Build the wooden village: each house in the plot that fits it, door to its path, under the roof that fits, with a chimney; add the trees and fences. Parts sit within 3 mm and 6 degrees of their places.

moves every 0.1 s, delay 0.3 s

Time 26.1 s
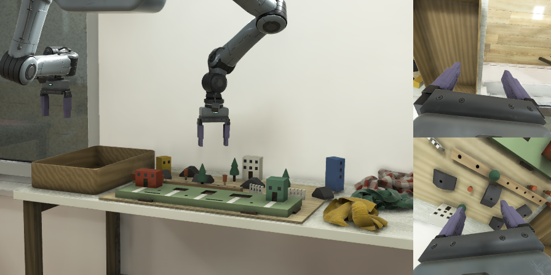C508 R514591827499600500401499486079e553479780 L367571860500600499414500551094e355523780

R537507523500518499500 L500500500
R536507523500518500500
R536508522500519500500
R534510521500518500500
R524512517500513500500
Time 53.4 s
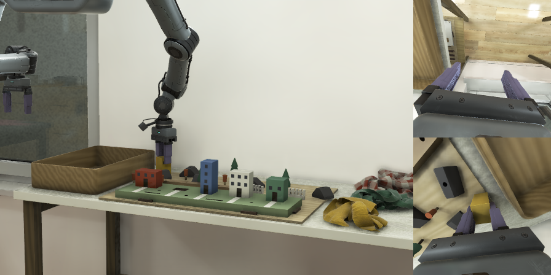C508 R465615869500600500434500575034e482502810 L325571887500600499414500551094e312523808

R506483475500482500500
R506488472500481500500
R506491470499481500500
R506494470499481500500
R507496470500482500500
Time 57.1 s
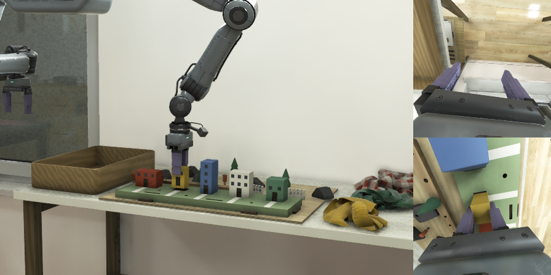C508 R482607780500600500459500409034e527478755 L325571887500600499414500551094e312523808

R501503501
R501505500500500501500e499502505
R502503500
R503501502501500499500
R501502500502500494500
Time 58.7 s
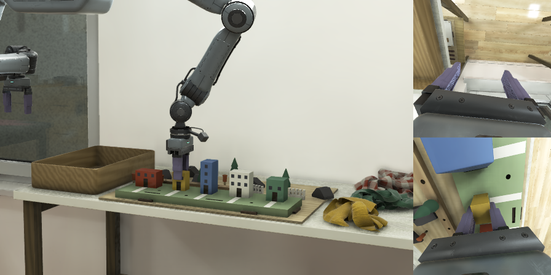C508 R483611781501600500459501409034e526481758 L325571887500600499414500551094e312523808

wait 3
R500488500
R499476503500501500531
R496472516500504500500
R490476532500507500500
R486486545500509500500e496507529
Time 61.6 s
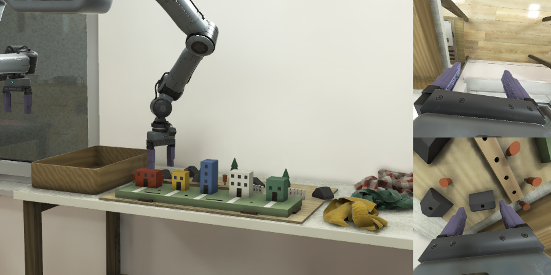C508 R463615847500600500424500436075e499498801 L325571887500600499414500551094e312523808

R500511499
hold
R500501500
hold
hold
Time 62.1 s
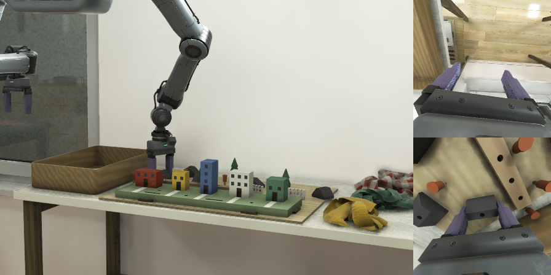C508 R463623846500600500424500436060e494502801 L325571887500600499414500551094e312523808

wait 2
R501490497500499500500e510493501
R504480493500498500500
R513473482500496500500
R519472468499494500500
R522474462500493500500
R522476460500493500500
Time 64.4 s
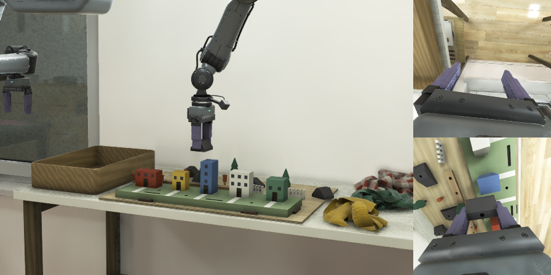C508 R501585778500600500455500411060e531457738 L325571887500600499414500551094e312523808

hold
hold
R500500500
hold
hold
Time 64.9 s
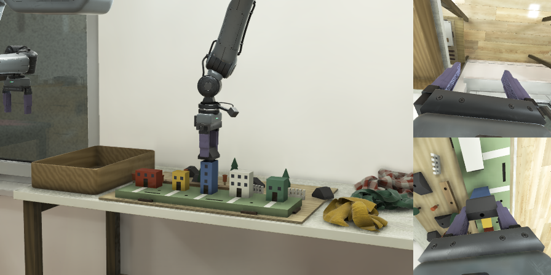C508 R505590770500600500460500409060e531457735 L325571887500600499414500551094e312523808

hold
R499501500500500497500
R499502500501500495500
R498501500502500494500
R500501499502500495500
R500503499501500497500
R500504500
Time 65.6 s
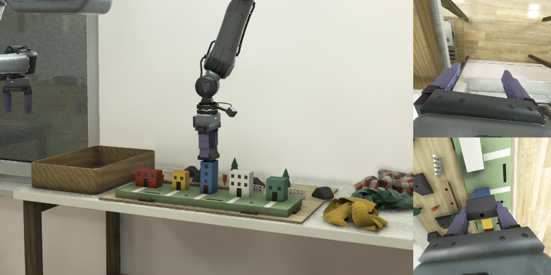C508 R505590771504600501460502409060e531457736 L325571887500600499414500551094e312523808

R502503501
R504502502500500501500
R504502502498500505500
R502503501497500508500
R500503500498500506500
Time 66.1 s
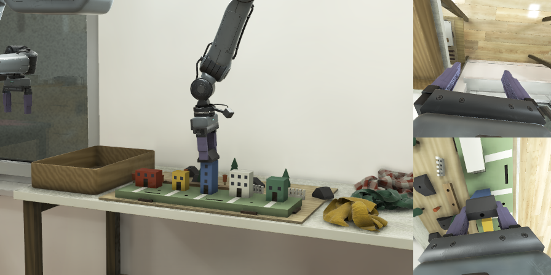C508 R505592770509600502460506409060e530459736 L325571887500600499414500551094e312523808

R498502499
hold
hold
hold
R500501500
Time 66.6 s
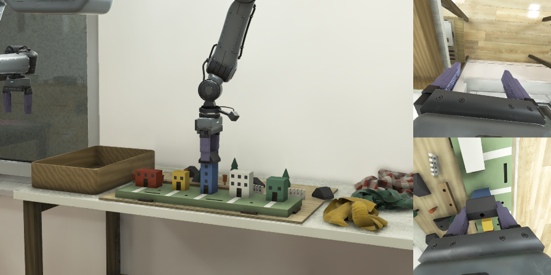C508 R506593771500600500459500409060e531459737 L325571887500600499414500551094e312523808

R500501500500500500510
hold
hold
hold
hold
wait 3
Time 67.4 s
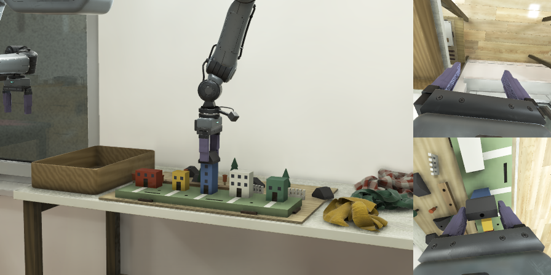C508 R505593771500600500459500409070e531459737 L325571887500600499414500551094e312523808

R500489500
R500477501500501500500
R501471503499507499500
R499471506499513498500
R499476516499516498500
R499485523498517498500
R498495530498517498500
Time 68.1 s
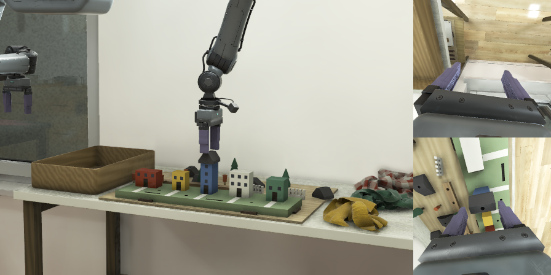C508 R506585771501600499455500411070e530454733 L325571887500600499414500551094e312523808

R497503531498518497500e505517533
R498509531498518497500e504518538
R499512530498518498500
R498514528497518499500
R498515528497518499500
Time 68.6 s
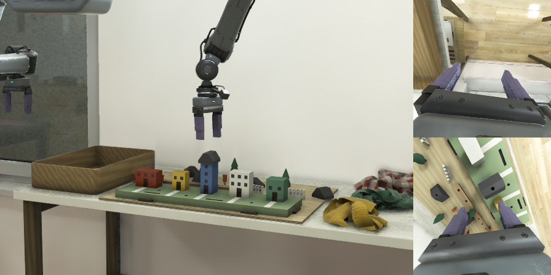C508 R505578784505600496429500429070e532457741 L325571887500600499414500551094e312523808

R497515527497518498500
R498516527497517498500
R498516527497517499500
R498516527498518499500
R497517526498518499500
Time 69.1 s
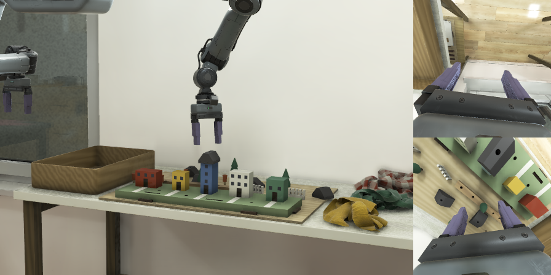C508 R504587801505599488408500460070e531470764 L325571887500600500414500551094e312523808

R497518525497517499500
R497518526497517500500
R498518526497518500500
R498519524497518500500
R497520524497517500500
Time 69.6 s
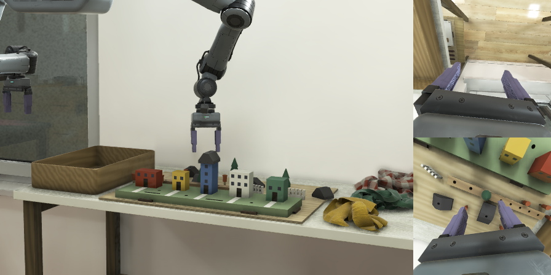C508 R503596814502598482401500490070e525478777 L325571887500600499414500551094e312523808

R497522523497517500500
R497523521498517500500
R498522512498513500500
R499519505499508500500
R500512501500504500500
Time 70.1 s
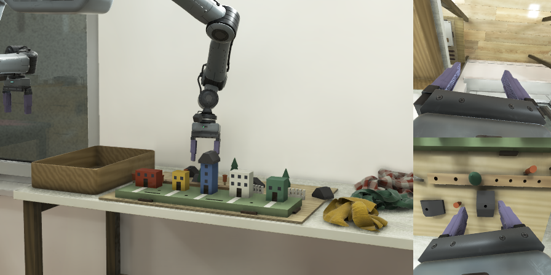C508 R502607828494597477403500524070e514488792 L325571887500600500414500551094e312523808

hold
R502500500
R501500500
hold
hold
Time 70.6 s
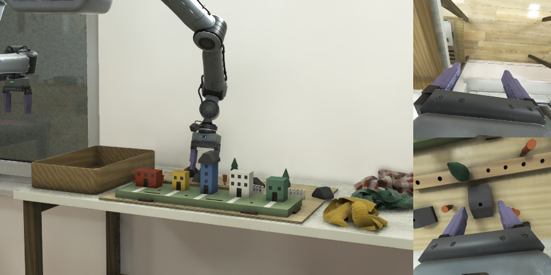C508 R501615831490597476407500538070e506494798 L325571887500600499414500551094e312523808

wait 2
R500512496
R500523493500501500475
R498520493
R499510497
hold
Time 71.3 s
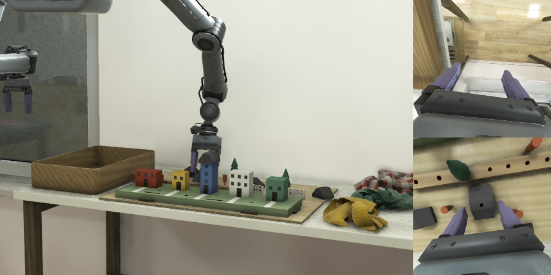C508 R502620830490597476408500538070e502497798 L325571887500600499414500551094e312523808

R500501500
hold
hold
hold
hold
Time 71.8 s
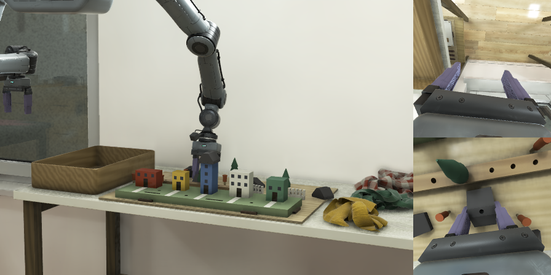C508 R501622829490597476408500538054e500498799 L325571887500600499414500551094e312523808

R499490500500496500500e513491497
R499478499500492500500e523483493
R501471497500488500500e526480491
R498470496500484500500
R494470494500482500500
R491471492499482500500
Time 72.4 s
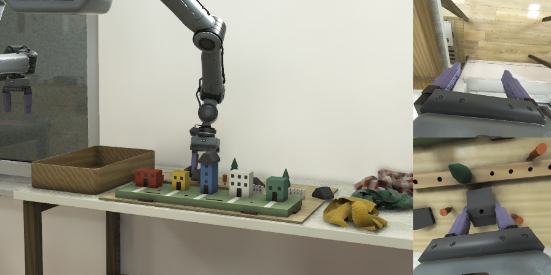C508 R501616829492597476405500530054e505495797 L325571887500600499414500551094e312523808

R488475488499482500500
R484478485500481500500
R481482483500481500500
R479487482499482500500
R477491482499482500500
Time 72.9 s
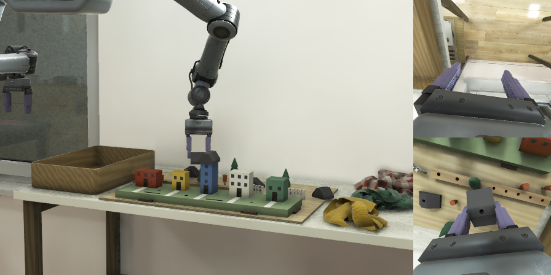C508 R496601824501597475400500496054e516485792 L325571887500600499414500551094e312523808

R477494481500482500500
R477497480500482501500e499500502
R477499480500482501500
R476500481500482500500
R476502480499482500500
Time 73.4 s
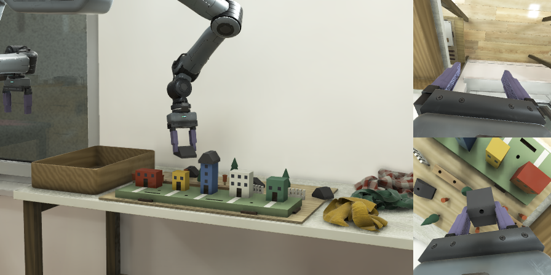C508 R484595814510597477408501462054e519483789 L325571887500600499414500551094e312523808

R476502480499481500500
R477502481500482500500
R477503480500482500500
R477503480500482500500
R476504481500482500500
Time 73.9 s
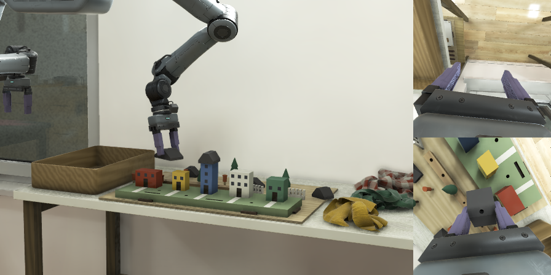C508 R471595804518597481427500432054e515486792 L325571887500600499414500551094e312523808

R477506482500482500500e482513510
R482510486500486500500
R490512492500491500500
R496508496500495500500
R499503499
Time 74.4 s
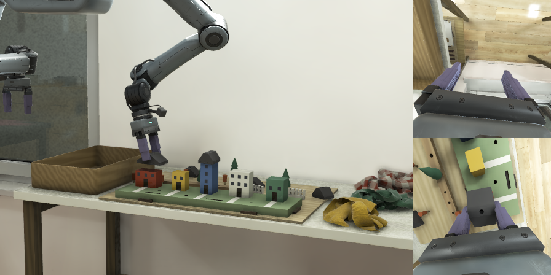C508 R458598793523597488454500411054e508493796 L325571887500600499414500551094e312523808

hold
hold
hold
hold
hold
R499501500502500497500
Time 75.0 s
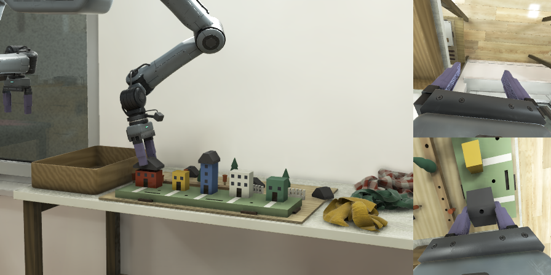C508 R456601792524597490459500409054e505496796 L325571887500600499414500551094e312523808

R498503500504501494500
R497504500
R499504500
R504503501
R504502501
R503502501498500503500
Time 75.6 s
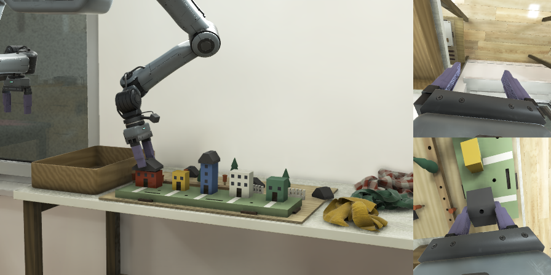C508 R455602792529596493459505409054e501499797 L325571887500600499414500551094e312523808

R502503501496500506500
R500503501
R499502500
R498501499500500500500
hold
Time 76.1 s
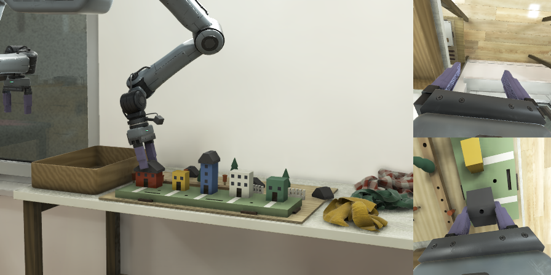C508 R457604793523597489459500409054e504497796 L325571887500600499414500551094e312523808

hold
R500500500500500500510
hold
hold
hold
hold
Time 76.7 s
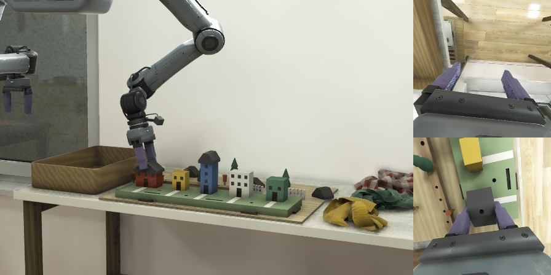C508 R456604792523597489459500409054e504497796 L325571887500600499414500551094e312523808

hold
R498489501
R496479503500501500507
R498479505500507501500
R501484507500514501500e508492500
R504489510501517501500e509491499
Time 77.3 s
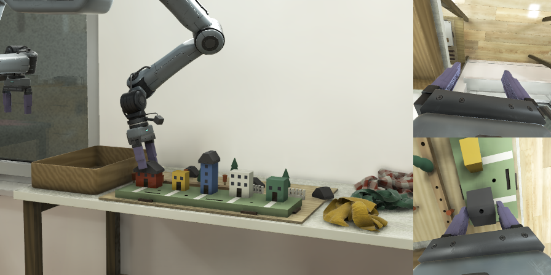C508 R456602792523597489459500409064e504496796 L325571887500600499414500551094e312523808

R505494513501518501500
R506497514501519501500
R507499515501519501500
R507501516501518501500
R507501516501518501500
